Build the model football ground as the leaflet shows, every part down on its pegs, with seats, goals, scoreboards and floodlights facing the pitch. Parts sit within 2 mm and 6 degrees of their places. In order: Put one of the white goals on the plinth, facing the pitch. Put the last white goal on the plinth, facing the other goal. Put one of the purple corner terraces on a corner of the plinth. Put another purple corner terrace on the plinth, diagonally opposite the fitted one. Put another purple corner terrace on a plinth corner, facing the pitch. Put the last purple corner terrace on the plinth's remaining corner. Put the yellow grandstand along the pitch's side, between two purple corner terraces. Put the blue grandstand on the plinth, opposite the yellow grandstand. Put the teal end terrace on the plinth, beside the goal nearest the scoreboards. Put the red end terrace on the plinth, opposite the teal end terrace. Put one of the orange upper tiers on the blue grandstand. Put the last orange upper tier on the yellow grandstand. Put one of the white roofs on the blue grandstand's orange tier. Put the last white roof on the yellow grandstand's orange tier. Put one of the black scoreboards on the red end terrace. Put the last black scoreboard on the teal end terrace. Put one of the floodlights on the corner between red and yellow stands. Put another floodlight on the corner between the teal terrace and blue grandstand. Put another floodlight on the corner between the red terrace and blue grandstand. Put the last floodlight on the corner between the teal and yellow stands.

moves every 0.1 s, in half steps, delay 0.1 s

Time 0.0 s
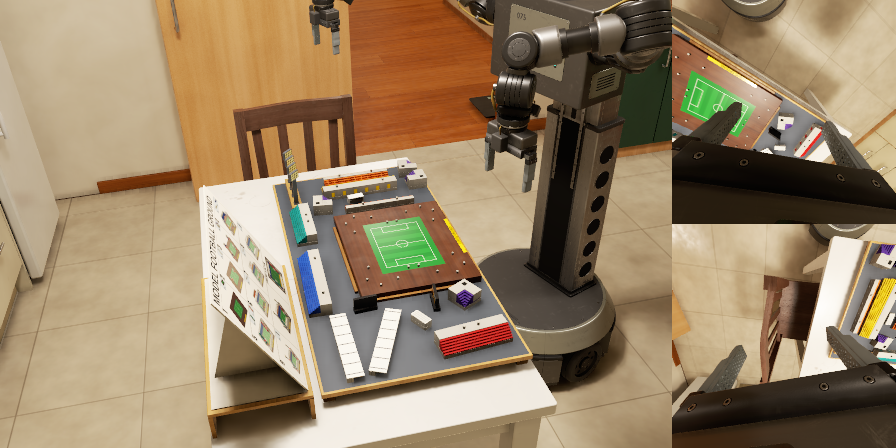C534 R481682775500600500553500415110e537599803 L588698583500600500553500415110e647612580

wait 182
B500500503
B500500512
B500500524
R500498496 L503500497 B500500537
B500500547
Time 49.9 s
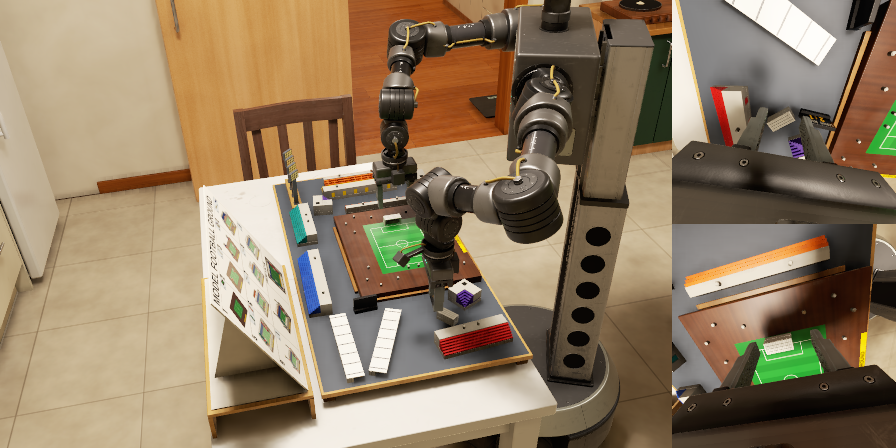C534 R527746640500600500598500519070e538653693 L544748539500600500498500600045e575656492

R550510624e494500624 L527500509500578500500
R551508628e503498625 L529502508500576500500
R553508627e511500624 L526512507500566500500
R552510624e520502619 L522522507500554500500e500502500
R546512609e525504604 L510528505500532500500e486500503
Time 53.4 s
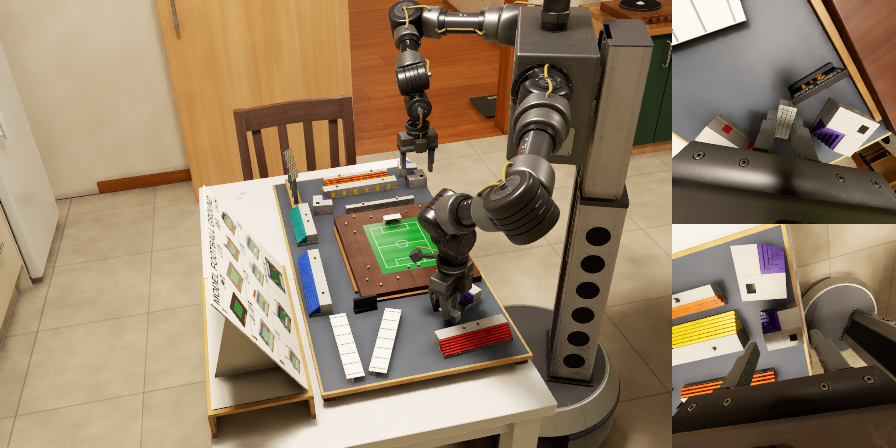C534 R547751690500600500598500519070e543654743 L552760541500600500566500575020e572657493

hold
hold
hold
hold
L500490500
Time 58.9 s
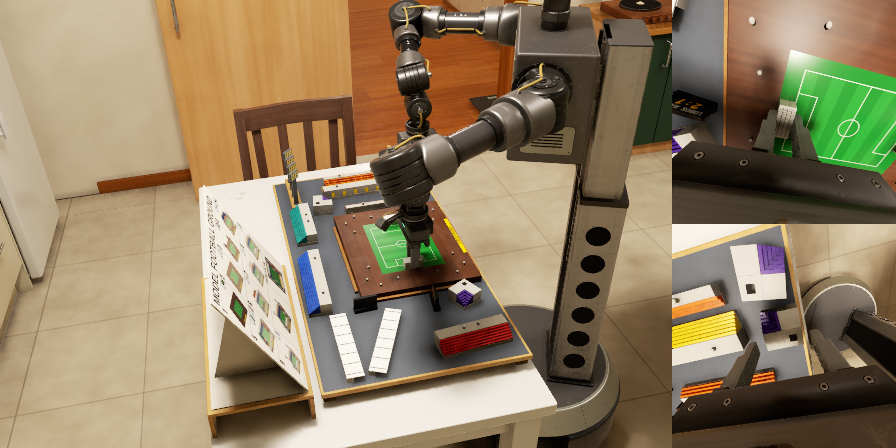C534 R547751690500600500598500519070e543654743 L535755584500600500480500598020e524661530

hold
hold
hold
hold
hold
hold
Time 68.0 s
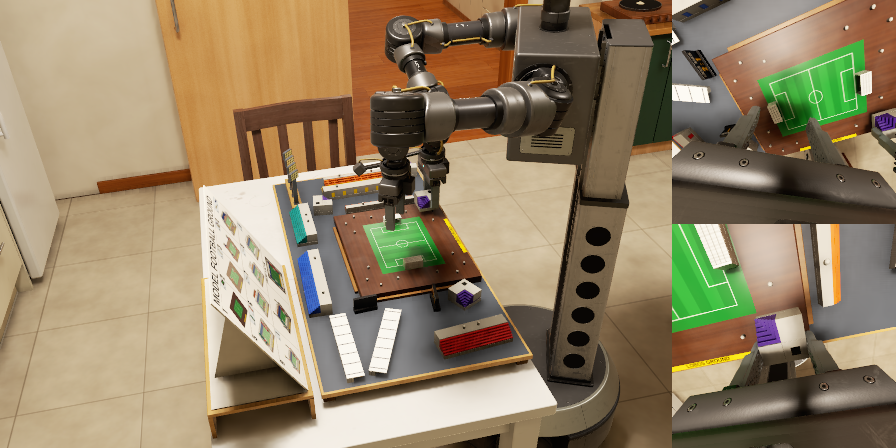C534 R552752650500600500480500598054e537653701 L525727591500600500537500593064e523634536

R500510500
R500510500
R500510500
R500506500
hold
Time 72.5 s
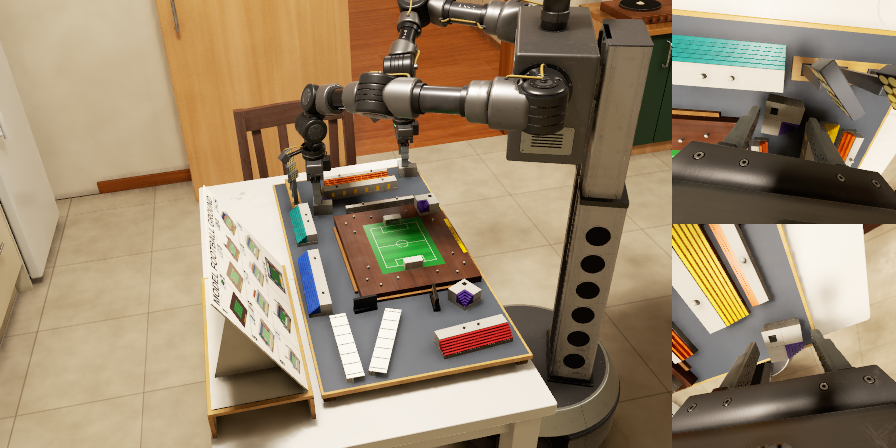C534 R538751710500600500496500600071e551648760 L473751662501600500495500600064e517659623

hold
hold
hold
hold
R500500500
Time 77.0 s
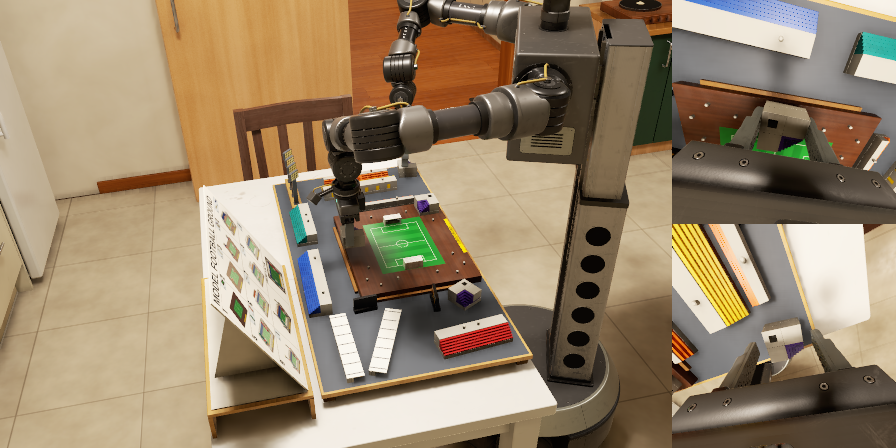C534 R538751710500600500496500600071e551648760 L496746598499600500485500599054e515649547

L541504384499494498500
L535508401500494500500
L528512423
L517516451
L510518475
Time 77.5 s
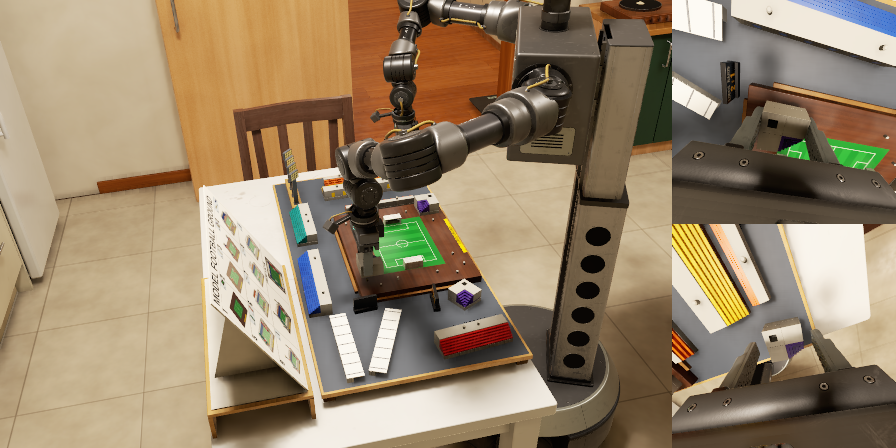C534 R538751710500600500496500600071e551648759 L506748572499600501480499598054e529649523

L503514490
hold
L500500500500498500500
hold
hold
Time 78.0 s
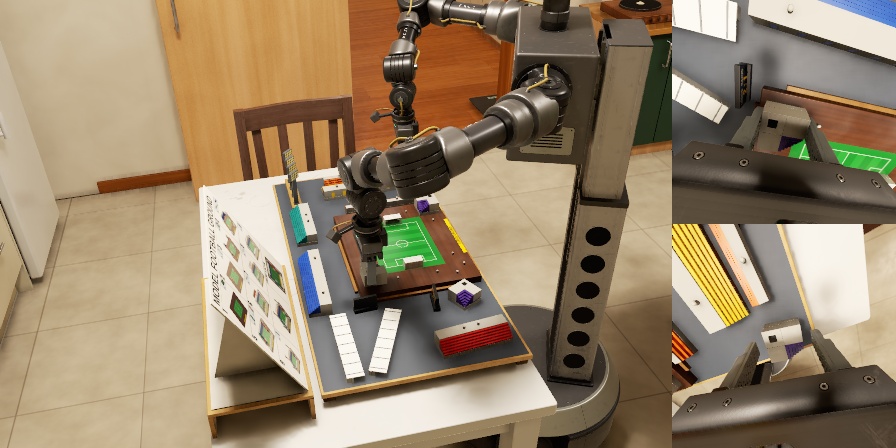C534 R538751710500600500496500600071e551648759 L507751568499600500480500598054e531651521

hold
hold
hold
hold
hold
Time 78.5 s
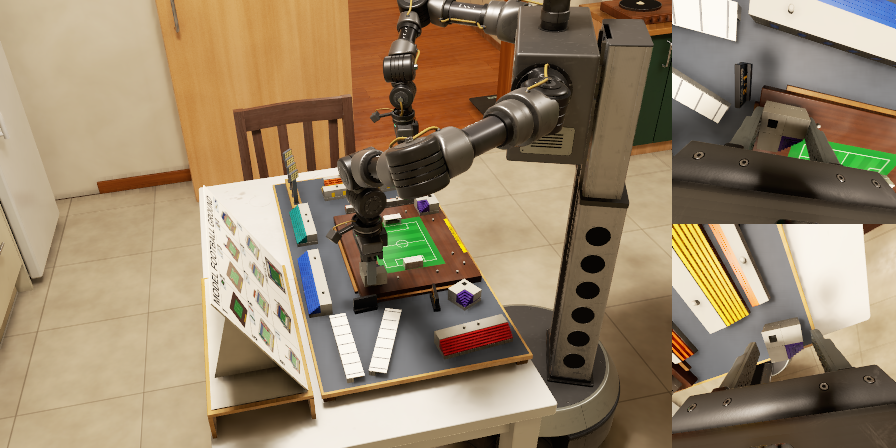C534 R538751710500600500496500600071e551648759 L507751568499600500480500598054e531651521

hold
L501500502
L503504501
L503508503
L503510501
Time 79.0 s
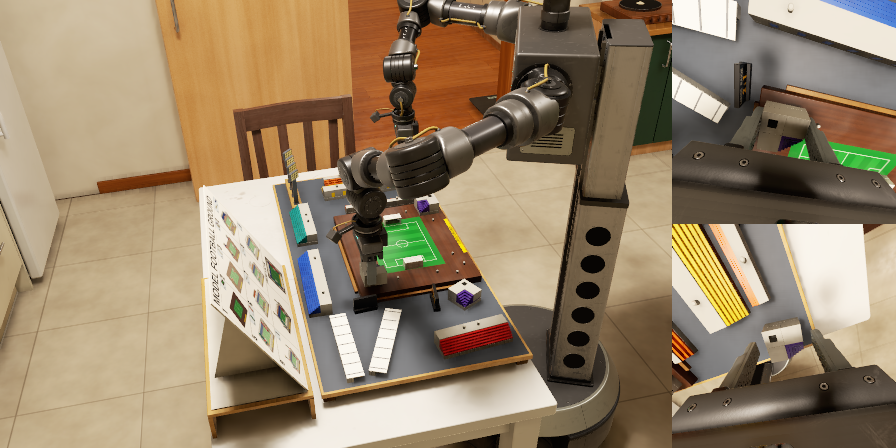C534 R538751710500600500496500600071e551648759 L507751568499600500480500598054e531651521

L500510500
L500510500
L500510500
L500510500
L500508500
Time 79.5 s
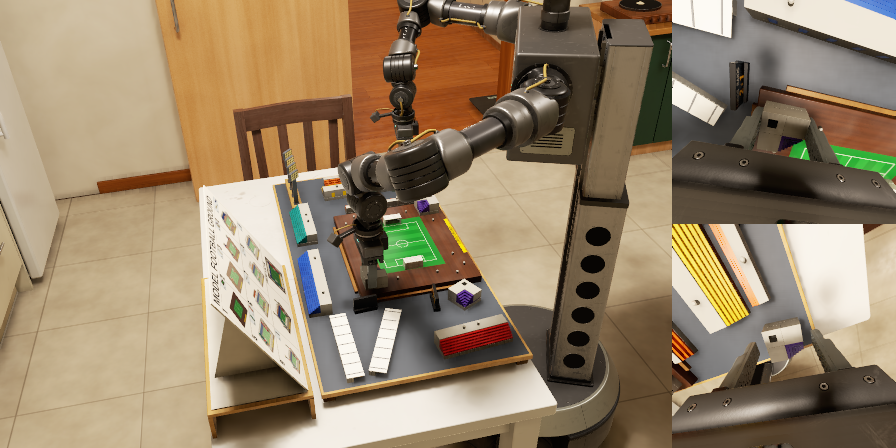C534 R538751710500600500496500600071e551648759 L507754569499600500480500598054e530653521

hold
L500502500
hold
hold
hold
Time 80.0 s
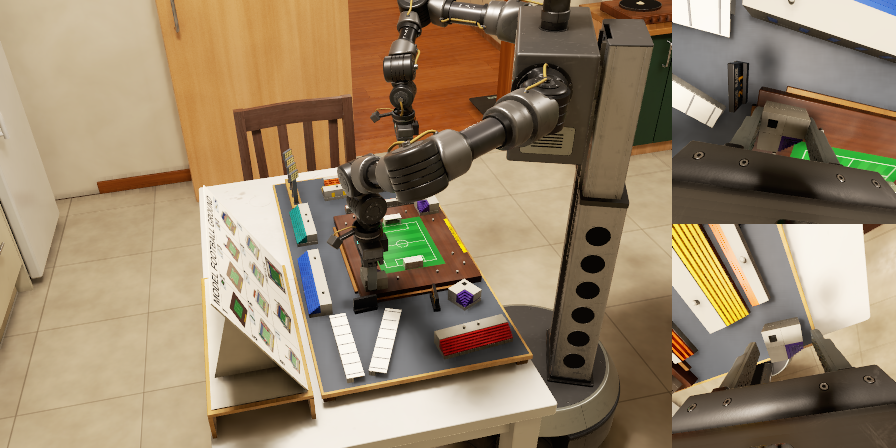C534 R538751710500600500496500600071e551648759 L507755568500600500480500598054e530653522

hold
hold
hold
hold
hold
hold
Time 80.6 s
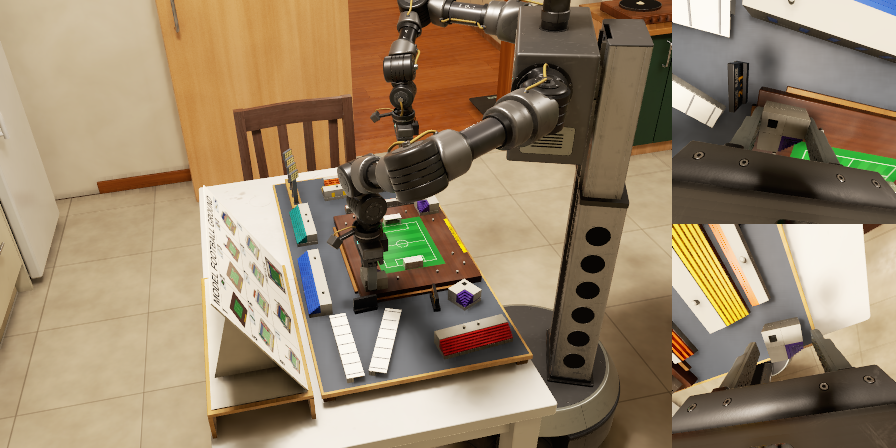C534 R538751710500600500496500600071e551648759 L507755568500600500480500598054e530653522

hold
hold
hold
hold
hold
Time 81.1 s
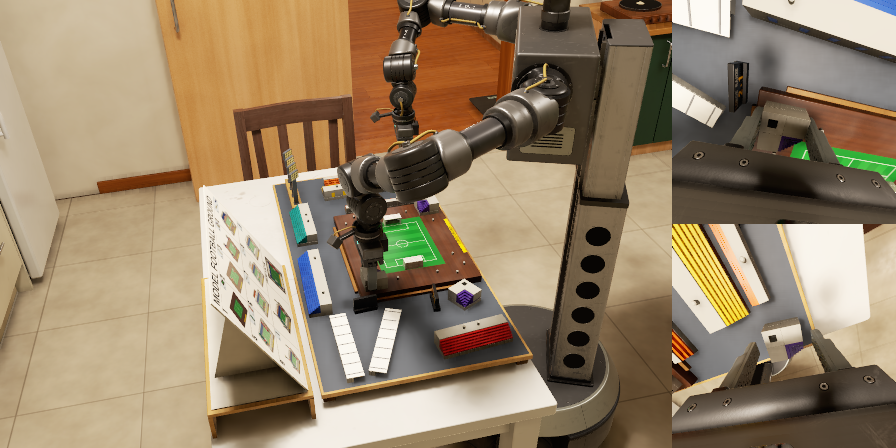C534 R538751710500600500496500600071e551648759 L507755568500600500480500598054e530653522

hold
hold
hold
R499508498
R499518496
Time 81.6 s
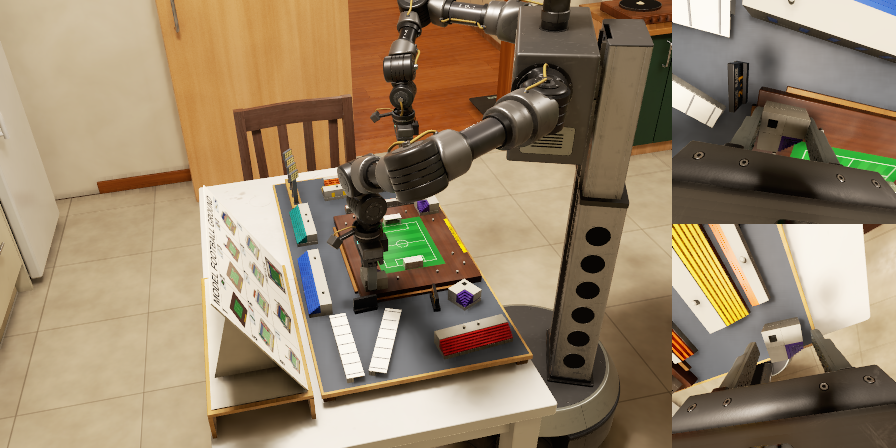C534 R538751710500600500496500600071e551648759 L507755568500600500480500598054e530653522

R499530498
R497534499
R500532500
R500524500
R500514500
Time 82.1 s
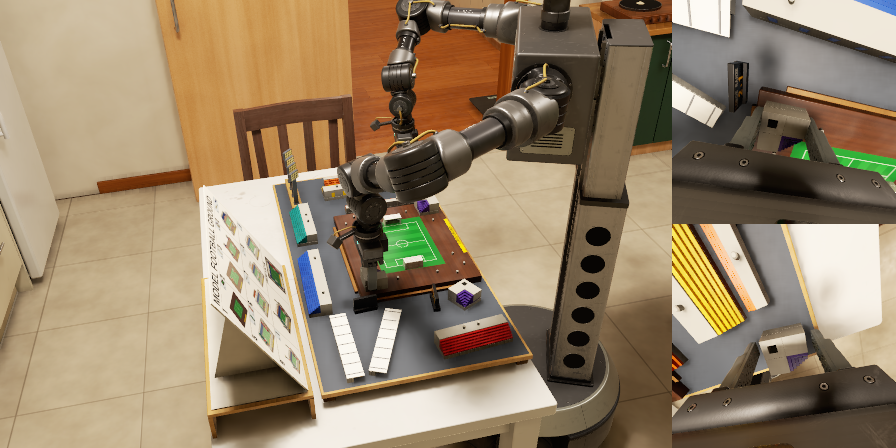C534 R538758710500600500496500600071e550654758 L507755568500600500480500598054e530653522

hold
hold
R500498500501502502460 L500502500501502502510
R500500500500502500460
R500500500500500500460e497492499
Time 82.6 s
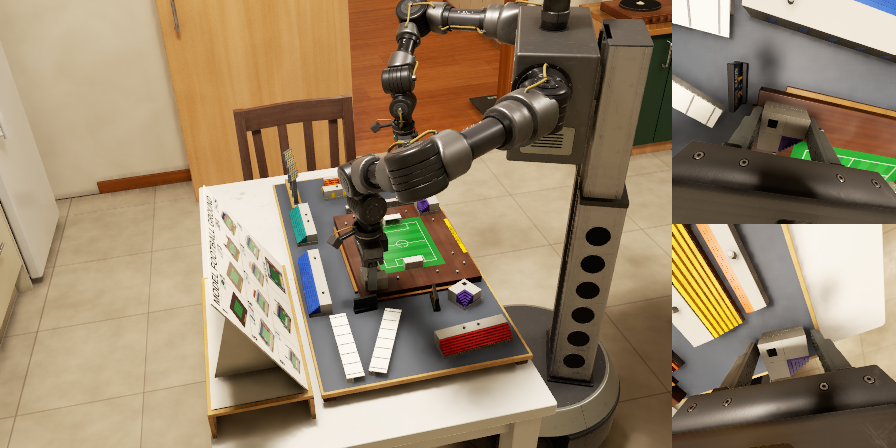C534 R538759710500600500497500600067e550655758 L507755568499600501480499598064e530653522

R500500500500500500460 Le497496503
R500500500500500500490
R500500500500500500490
R501500502500500500490
R500500500
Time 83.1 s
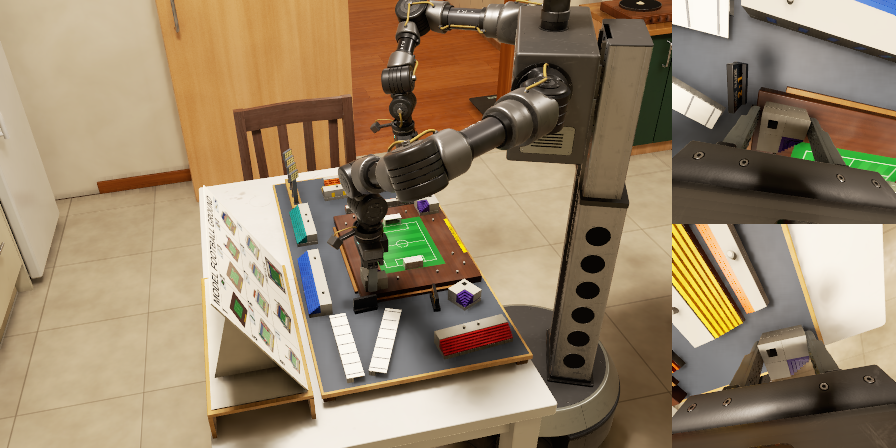C534 R538760710500600500497500600054e550654758 L507755568499600501480499598064e530653522

hold
hold
hold
hold
hold
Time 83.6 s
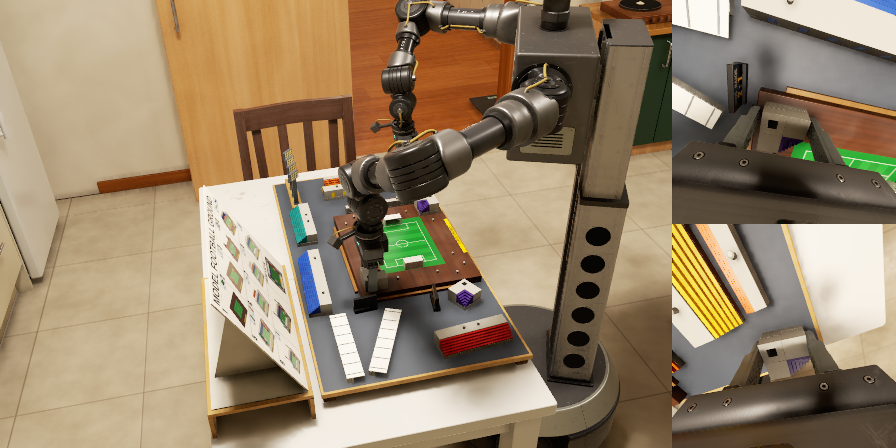C534 R538760710500600500497500600054e550654758 L507755568499600501480499598064e530653522

R500490500 L500492500
R500478500 L500480500
R500462500 L501460502
R502452499 L503442503500496500500
R502446499 L507424508499488498500
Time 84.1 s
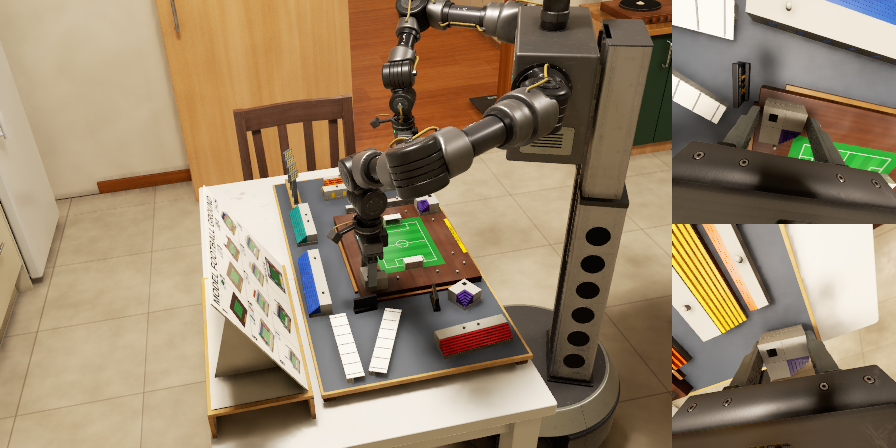C534 R537754710500600500497500600054e550651758 L507749569499600501480499598064e531651521

R501446502 L510412515499478498500
R500456500 L512416521499474498500
R501470502 L512432521499472498500e499456509
R500484500 L510452515499478498500e498462511
L506468510499484498500e498474507
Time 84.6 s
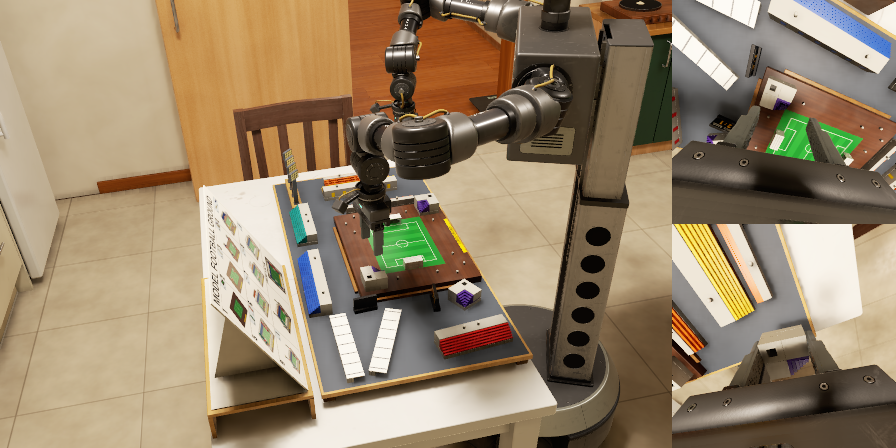C534 R538744710500600500497500600054e552643759 L510730573500600500462499592064e532641520

L504486505e498488505
hold
L501500502
hold
hold
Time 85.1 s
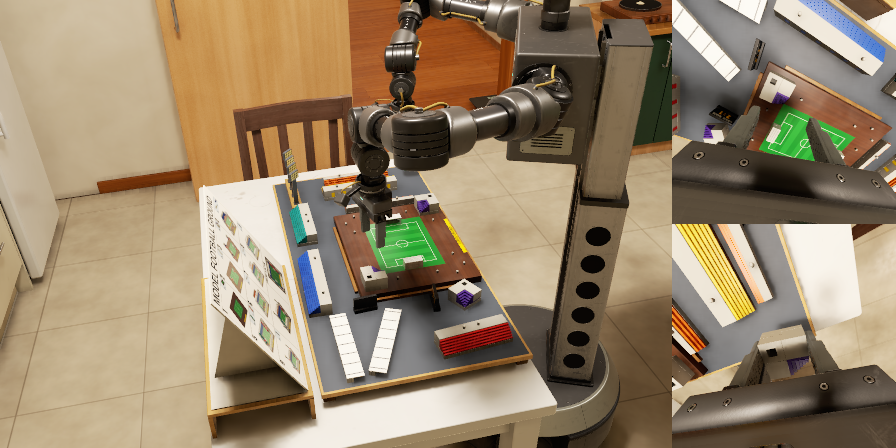C534 R538743710500600500497500600054e552642759 L510727574500600500457500590064e532637521

hold
hold
B500500504
B500500513
B500500525
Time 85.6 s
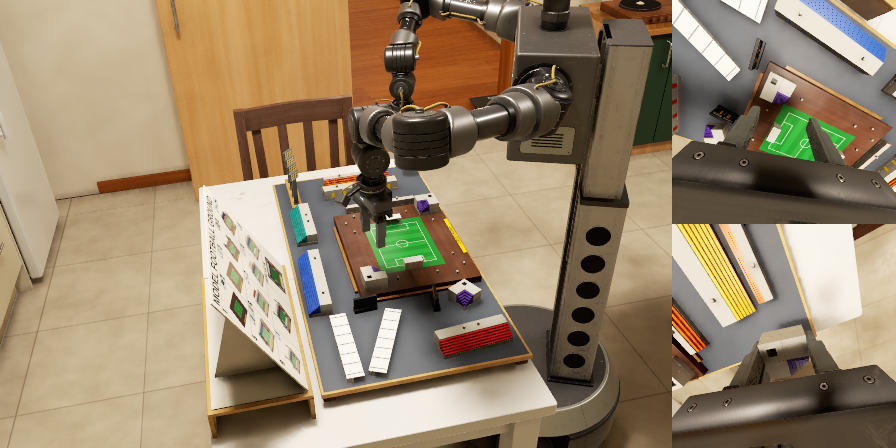C534 R537744709500600500496500600054e551642759 L511727573500600500457500590064e532637521

L500500496 B500500536
L502500495 B500500546
B500500555
R499500498 L501500497 B500500562
R499500498 B500500569
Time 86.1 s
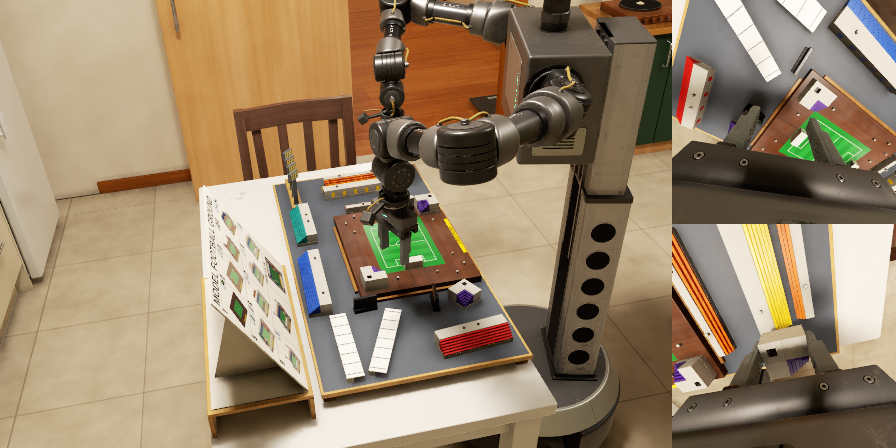C534 R528743693500600500480500598054e536642746 L524727554500600500443500582064e551637508

L502500499 B500500574
B500500578
R502498499500498500500 B500500579
L502498499 B500500580
B500500579
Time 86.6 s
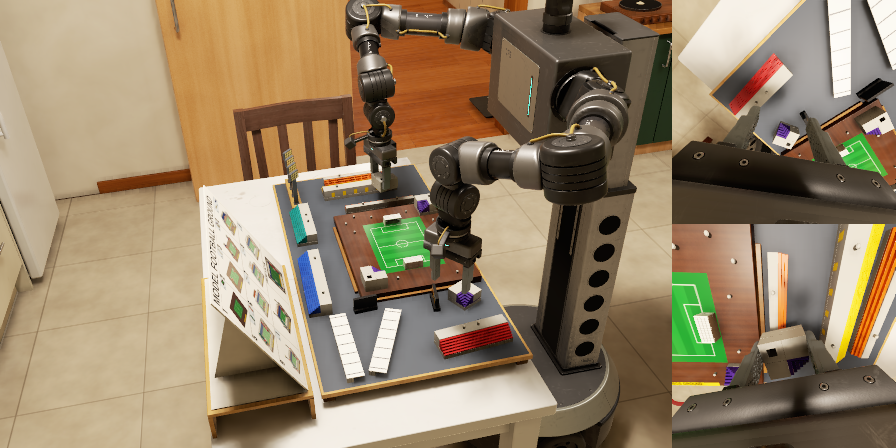C534 R518744660500600500453500588054e511642715 L553728526500600500422500563064e591638490

B500500576
B500500572
B500500565
B500500558
B500500551
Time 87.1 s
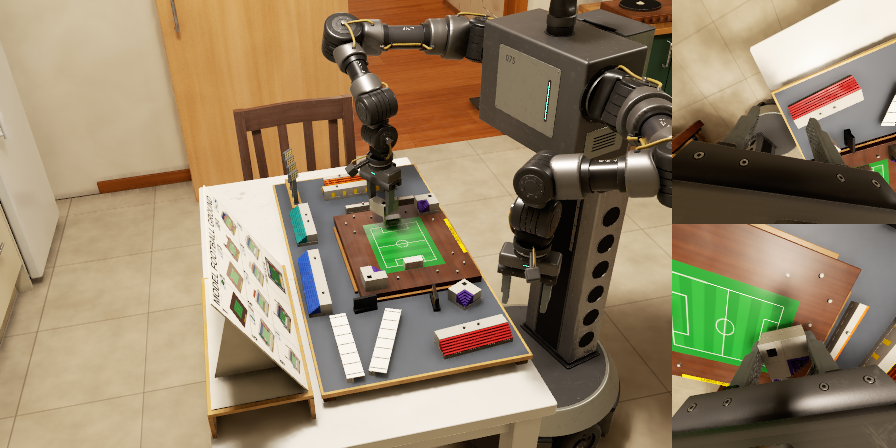C534 R517744629500600500431500572054e496642679 L587727509500600500408500540064e634637484

L499500503 B500500539
B500500530
R499500503 L496500501 B500500518
B500500508
R500500504500502500500 L496498501
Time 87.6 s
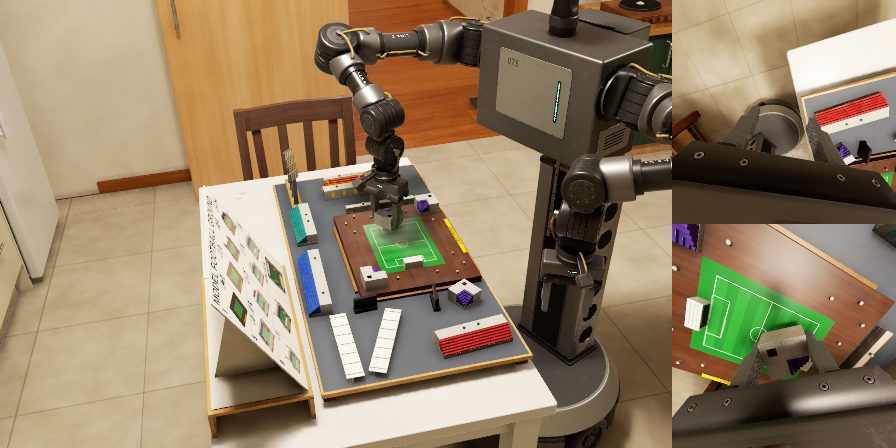C534 R520743616500600500423500564054e492642660 L603728504500600500404500529064e656638485

hold
hold
hold
hold
R494500507500516500500
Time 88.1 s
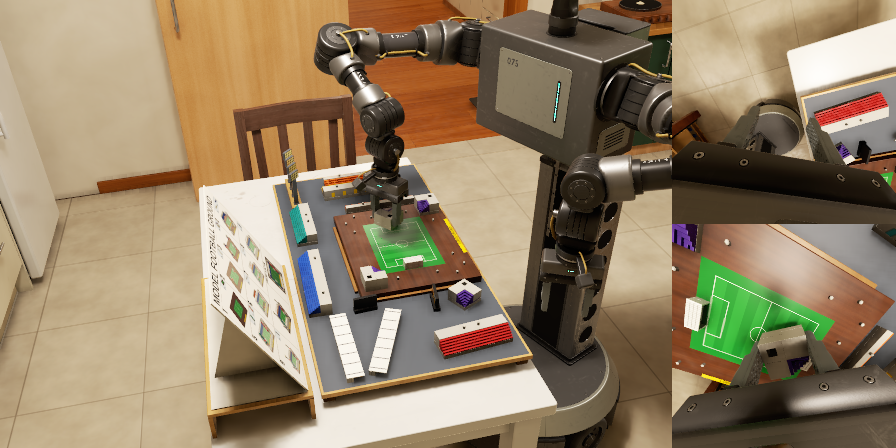C534 R520744616500600500424500565054e492642659 L603727504500600500404500529064e656637486

R487500516500534500500
R479500523500554500500
R477500528500566500500
R473500530500572500500
R474500532500574500500e492502541
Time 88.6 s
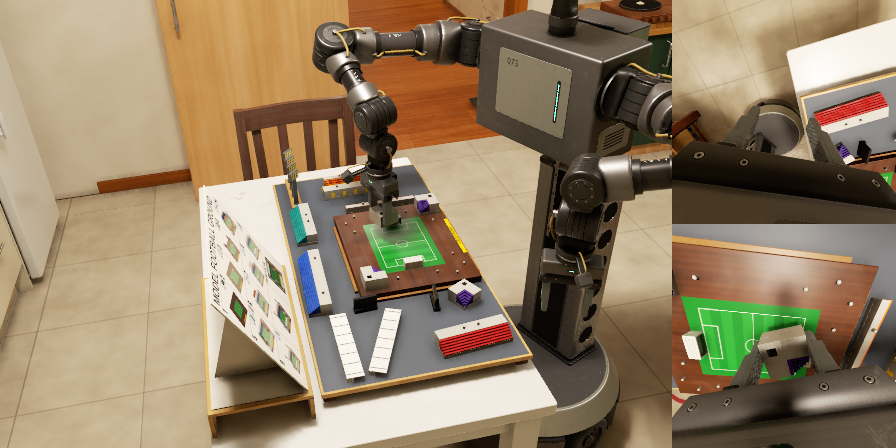C534 R515744621500600500455500589054e490643665 L602727504500600500404500529064e656637486

R473500530500574500500e494502541
R473500530500574500500e495500538
R474502532500574500500
R473500530500574500500
R474502532500574500500
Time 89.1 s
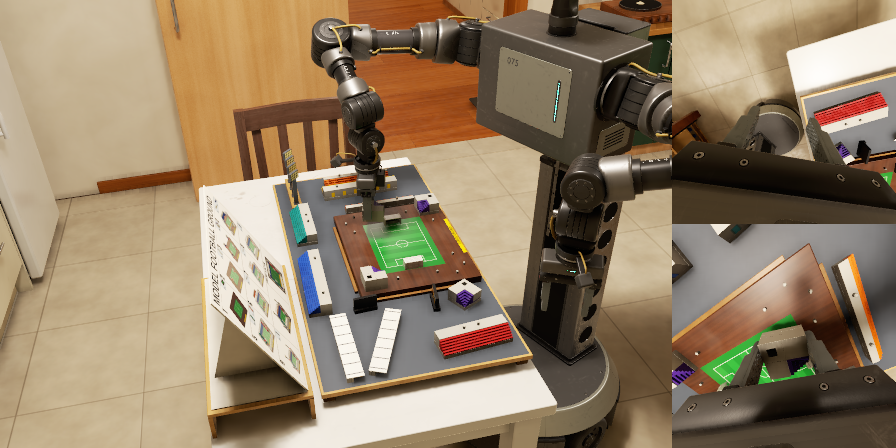C534 R508744628500600500519500598054e489644676 L602727504500600500404500529064e656637486

R473500530500572500500
R473504530500572500500
R473506530502574499500
R474508532502576499500e500504534
R473508530501574502500
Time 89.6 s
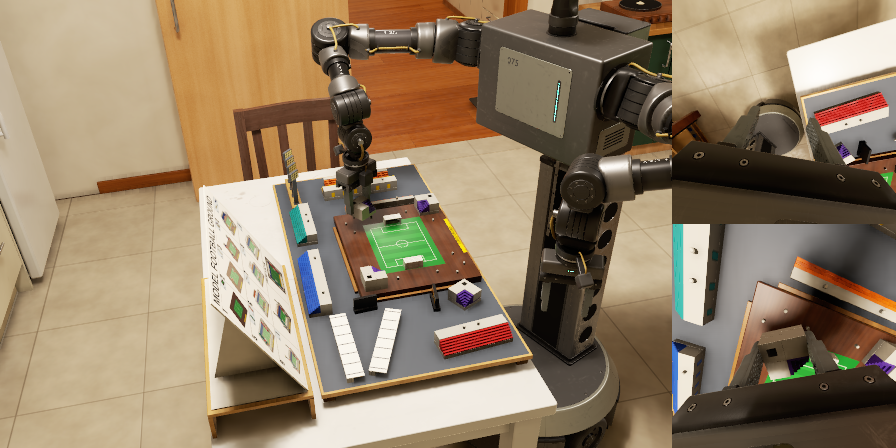C534 R501745636501600500575499566054e488647687 L602727504500600500404500529064e656637486

R475510529501568502500
R478516526500562500500
R484520519500544500500
R493522509500524500500
R497514503
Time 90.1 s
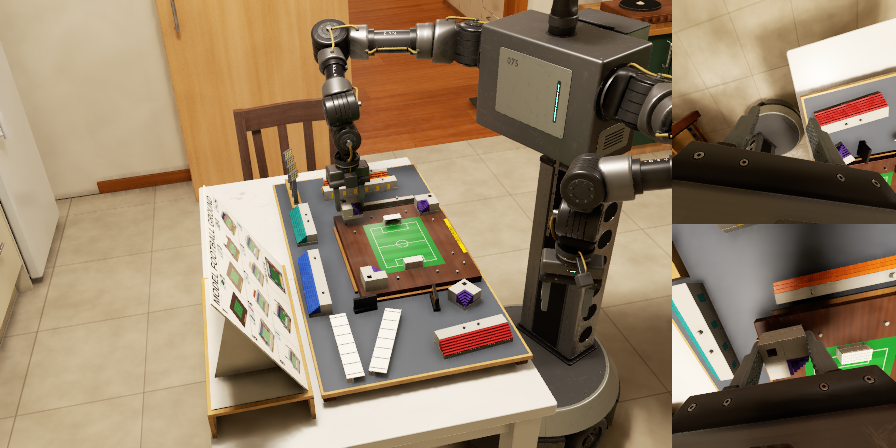C534 R496749642500600500598500522054e488650694 L602727504500600500404500529064e656637486

hold
R500498500498500501500
hold
hold
hold
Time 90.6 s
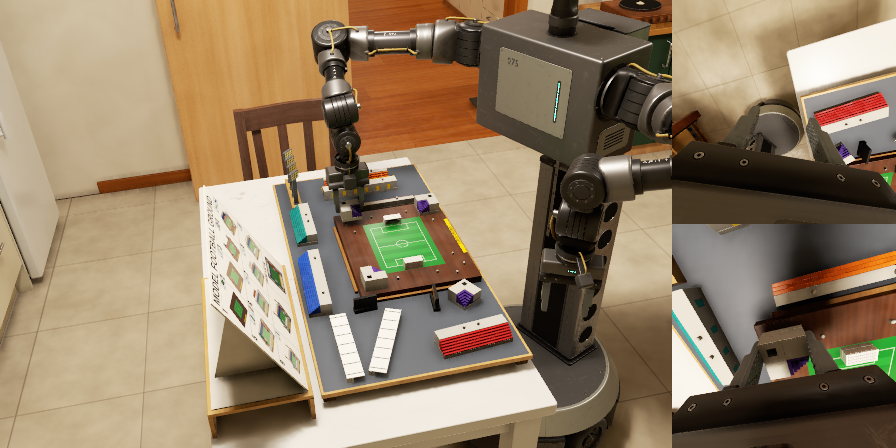C534 R495750642500600500598500519054e488651695 L603727504500600500404500529064e656637486

R500500500
hold
hold
hold
hold
R499502498
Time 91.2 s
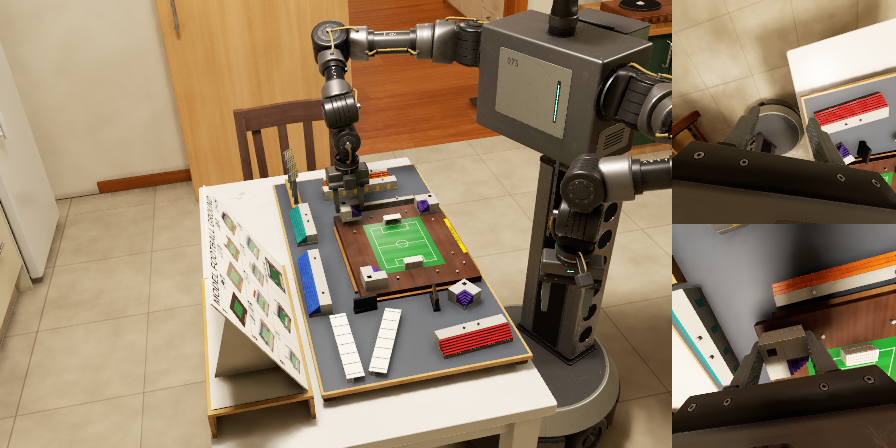C534 R495750642500600500598500519054e488651695 L602727504500600500404500529064e656637486

R500506496
R499508492502502499500
R498508494
R499508496500500500500
R500510500
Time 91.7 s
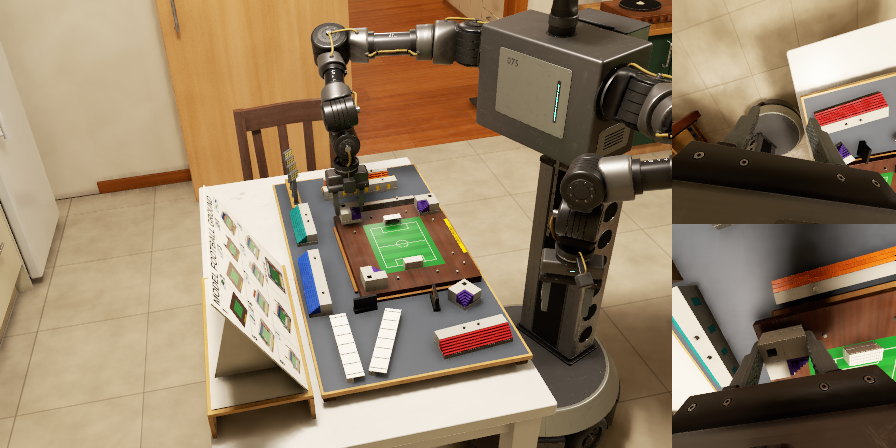C534 R495752641500600501598499519054e488652693 L602727504500600500404500529064e656637486

R500510500
R500510500
R500510500
hold
R501502502
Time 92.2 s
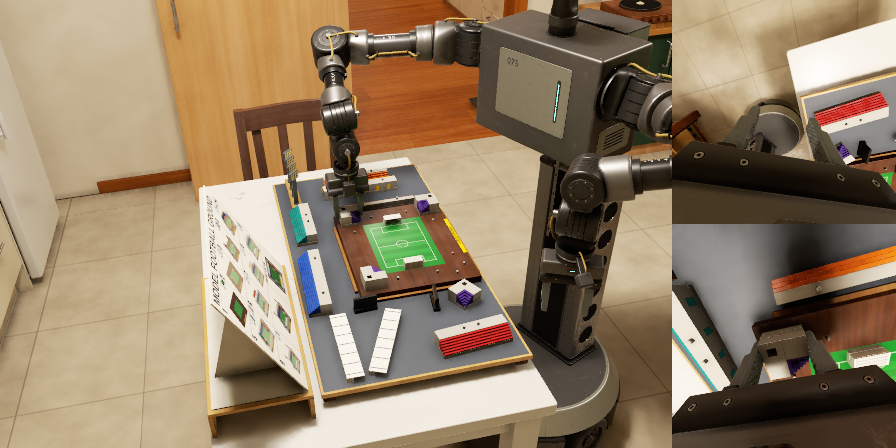C534 R495755641500600500598500519054e488654693 L602727504500600500404500529064e656637486

hold
hold
hold
hold
hold
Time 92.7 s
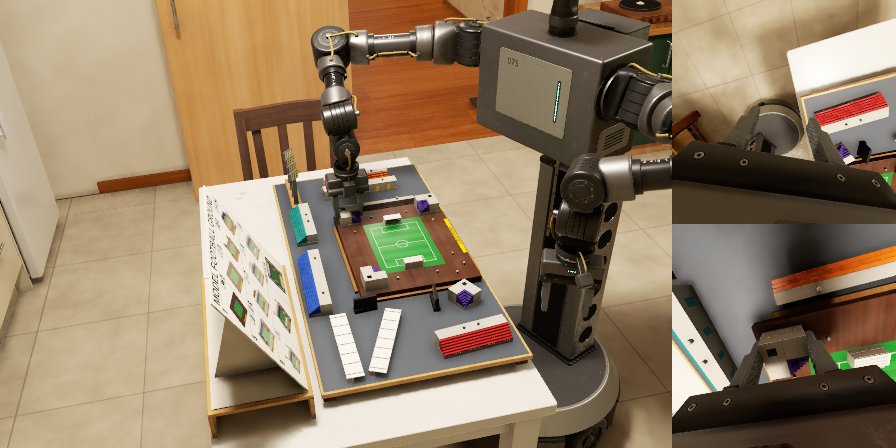C534 R495755641500600500598500519054e488654693 L603727504500600500404500529064e656637486

hold
hold
hold
hold
hold
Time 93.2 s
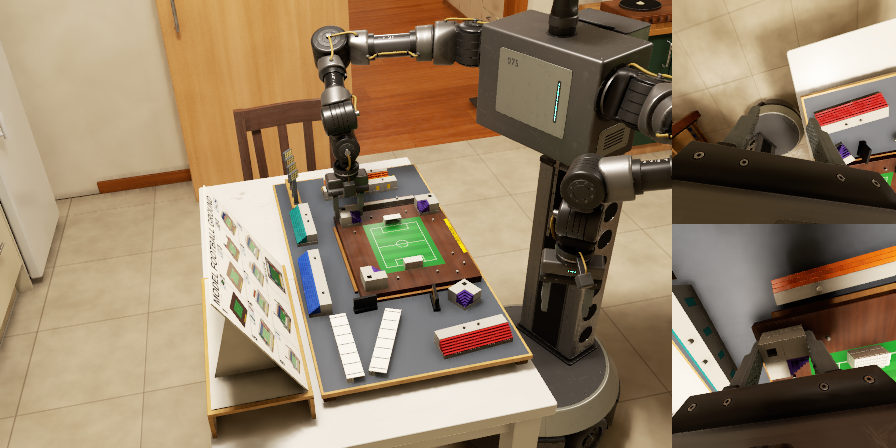C534 R495755641500600500598500519054e488654693 L603727504500600500404500529064e656637486

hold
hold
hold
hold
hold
